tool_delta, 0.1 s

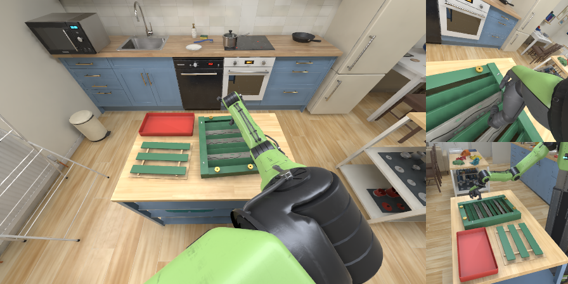R 139 594 613, -9 100 -3, 76 9 64, 29, tips 16 16 107, 16 78 107, 7 43 74, -10 40 66. Base. Head -35 52. Camera 702, 0 79 62, 100 0 0

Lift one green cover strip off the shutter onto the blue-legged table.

R469510506499500518499t500500500i500500500m500500499r500500500 E500500
